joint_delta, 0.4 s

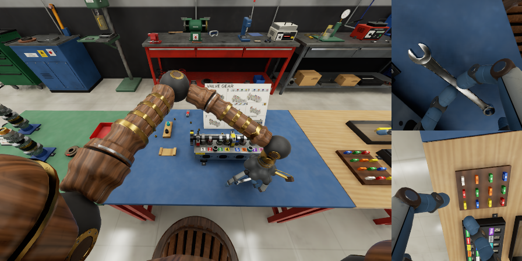R joints 93 107 -95 83 107 -87 31, 500 -796 257, 0 0 -100, 74 -67 0, 39, tips 0 -29 179, 145 0 158, 0 29 178, -140 0 163. L joints -5 94 -107 108 88 -73 136, 413 -218 33, 0 0 -100, -92 -40 0, 7, tips 0 13 162, 130 0 170, 0 -13 162, -129 0 170. Torso joints 267. Base. Head 10 48. Camera 113 8 689, 65 12 -75, 18 -98 0

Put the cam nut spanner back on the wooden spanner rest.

R500499499501499502501499t500500500i500500500m500500500r494500494 L507526528512532482497493t500498498i500500500m500504497r500500500 T502 B500500500
